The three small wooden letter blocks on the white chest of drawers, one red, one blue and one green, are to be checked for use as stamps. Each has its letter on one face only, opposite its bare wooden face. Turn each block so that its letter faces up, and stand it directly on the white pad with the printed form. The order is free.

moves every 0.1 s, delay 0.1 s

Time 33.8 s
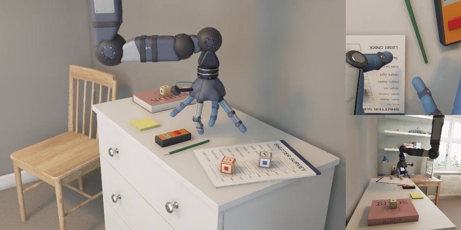C522 R525620522500600499553500585049t500467647i614500630m500532647r385500629e459564520

R483497552501506500500
R483497552501507501500
R482497551501507501500
R482497551502506500500
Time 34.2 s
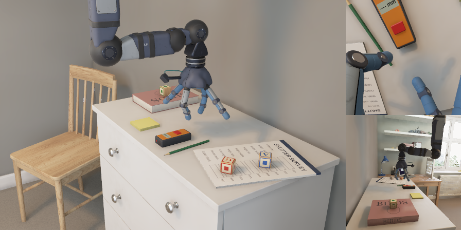C522 R517618547500600498563501578049t500467647i614500630m500532647r385500629e457564519

R482497552502506500500
R482496552501507501500
R482496552501507501500
R482497552501506501500
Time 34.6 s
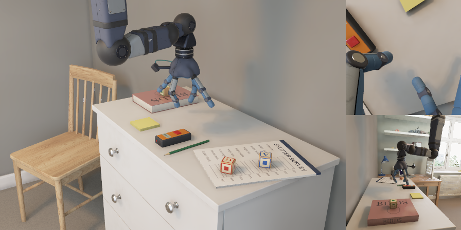C522 R509617570501600499570500571049t500467647i614500630m500532647r385500629e463564523

R482497552501506501500
R482496552501507501500
R482496552501507500500
R482496552501507500500
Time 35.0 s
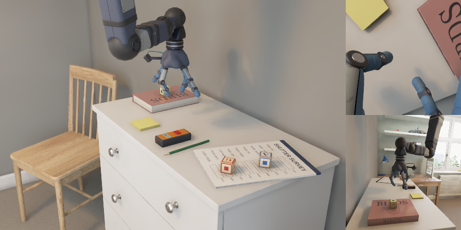C522 R502615589500600499576501565049t500467647i614500630m500532647r385500629e467563531

R482496551501506501500
R483496549501506501500
R485497544501506500500
R487497538501505500500
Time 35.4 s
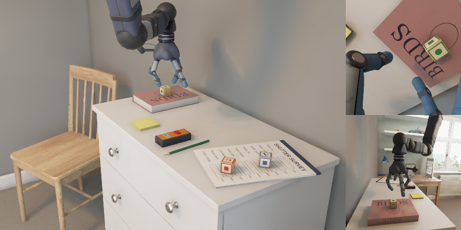C522 R495614611500600499582500557049t500467647i614500630m500532647r385500629e471558547

R489498530501504501500
R492498522501503501500
R496499512
hold
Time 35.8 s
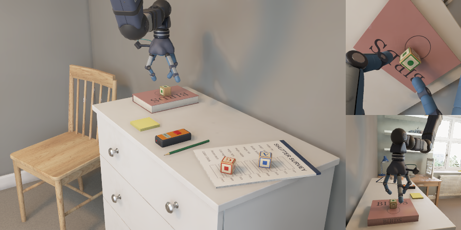C522 R491613623500600500585500553049t500467647i614500630m500532647r385500629e472554559

hold
hold
R503508504500499500500
R506516509t500501499m500499499
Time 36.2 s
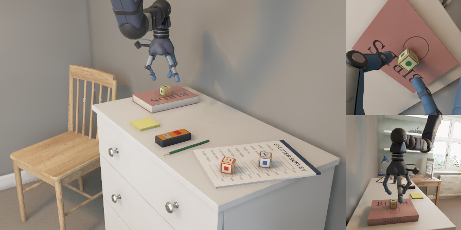C522 R491614624500600500585500553049t500467647i614500630m500532647r385500629e472553560

R506518509t500502500m500499500
R504518506t500502500m500499500
R502518502
R501515501501499500500
